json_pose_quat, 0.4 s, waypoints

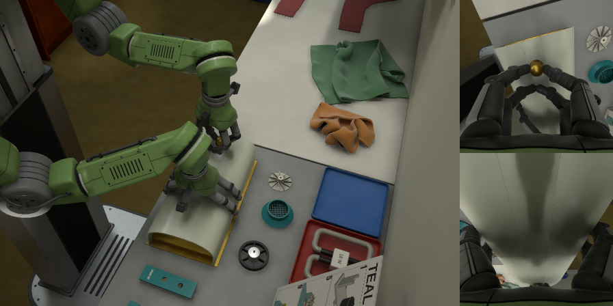R 364 30 825, 0 24 -97, -100 -1 0, 126, tips 19 -85 139, 18 84 139, -18 82 141, -18 -83 140. L 357 144 886, 0 0 -100, 97 -25 0, 16, tips 19 16 146, 18 -16 146, -18 -6 143, -18 7 143. Base. Camera 612 -515 1704, -20 60 -77, 94 34 2
{"right": {"position": [0.364, 0.030, 0.825], "rotation": [0.085, -0.706, 0.698, 0.084], "gripper": 0.126, "thumb": [0.019, -0.085, 0.139], "index": [0.018, 0.084, 0.139], "middle": [-0.018, 0.082, 0.141], "ring": [-0.018, -0.083, 0.140]}, "left": {"position": [0.357, 0.144, 0.886], "rotation": [0.001, -0.790, -0.613, -0.003], "gripper": 0.016, "thumb": [0.019, 0.016, 0.146], "index": [0.018, -0.016, 0.146], "middle": [-0.018, -0.006, 0.143], "ring": [-0.018, 0.007, 0.143]}, "base": [0.000, 0.000, 0.000]}

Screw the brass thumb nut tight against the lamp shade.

{"right": {"position": [0.364, 0.030, 0.824], "rotation": [0.084, -0.706, 0.698, 0.084], "thumb": [0.019, -0.059, 0.147], "index": [0.018, 0.038, 0.149], "middle": [-0.017, 0.013, 0.146], "ring": [-0.018, -0.007, 0.143]}, "left": {"position": [0.344, 0.155, 0.885], "rotation": [-0.001, -0.982, -0.190, -0.001], "gripper": 0.001, "thumb": [0.018, 0.006, 0.142], "index": [0.018, -0.002, 0.141], "middle": [-0.018, -0.003, 0.142], "ring": [-0.018, 0.004, 0.142]}}
